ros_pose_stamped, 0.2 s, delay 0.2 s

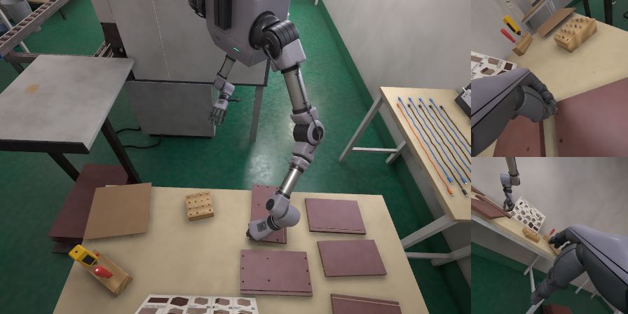R 60 -95 858, 51 34 -79, 66 44 61, 96, tips 15 -12 123, 26 105 124, 5 106 125, -16 106 122, -40 102 103. L 339 520 817, 0 0 -100, -86 52 0, 0, tips 15 -40 124, 21 -52 125, 5 -54 125, -12 -43 56, -28 -40 51. Base. Camera 673 727 1855, -41 -45 -79, -77 64 3
right_pose: {position: {x: 0.0603, y: -0.0952, z: 0.8581}, orientation: {x: 0.447, y: 0.833, z: 0.286, w: 0.154}}
right_gripper: {position: 0.0960}
right_thumb: {thumb_x: 0.0151, thumb_y: -0.0122, thumb_z: 0.1230}
right_index: {index_x: 0.0259, index_y: 0.1054, index_z: 0.1244}
right_middle: {middle_x: 0.0050, middle_y: 0.1064, middle_z: 0.1253}
right_ring: {ring_x: -0.0161, ring_y: 0.1062, ring_z: 0.1217}
right_little: {little_x: -0.0397, little_y: 0.1020, little_z: 0.1032}
left_pose: {position: {x: 0.3388, y: 0.5195, z: 0.8168}, orientation: {x: 0.491, y: -0.871, z: -0.001, w: 0.000}}
left_gripper: {position: 0.0000}
left_thumb: {thumb_x: 0.0149, thumb_y: -0.0402, thumb_z: 0.1239}
left_index: {index_x: 0.0208, index_y: -0.0519, index_z: 0.1253}
left_middle: {middle_x: 0.0050, middle_y: -0.0544, middle_z: 0.1246}
left_ring: {ring_x: -0.0118, ring_y: -0.0434, ring_z: 0.0559}
left_little: {little_x: -0.0278, little_y: -0.0405, little_z: 0.0508}
base: {forward: 0.0000, left: 0.0000, turn_left: 0.000}

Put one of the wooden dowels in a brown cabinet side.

right_pose: {position: {x: 0.0602, y: -0.0951, z: 0.8578}, orientation: {x: 0.447, y: 0.833, z: 0.286, w: 0.154}}
right_thumb: {thumb_x: 0.0155, thumb_y: -0.0116, thumb_z: 0.1232}
right_ring: {ring_x: -0.0161, ring_y: 0.1062, ring_z: 0.1218}
left_pose: {position: {x: 0.3370, y: 0.5256, z: 0.8050}, orientation: {x: 0.491, y: -0.871, z: -0.001, w: 0.001}}
left_thumb: {thumb_x: 0.0152, thumb_y: -0.0484, thumb_z: 0.1210}
left_index: {index_x: 0.0209, index_y: -0.0484, index_z: 0.1241}
left_middle: {middle_x: 0.0050, middle_y: -0.0484, middle_z: 0.1213}
left_ring: {ring_x: -0.0117, ring_y: -0.0435, ring_z: 0.0558}
left_little: {little_x: -0.0276, little_y: -0.0405, little_z: 0.0507}
base: {forward: 0.0000, left: 0.0003, turn_left: 0.000}
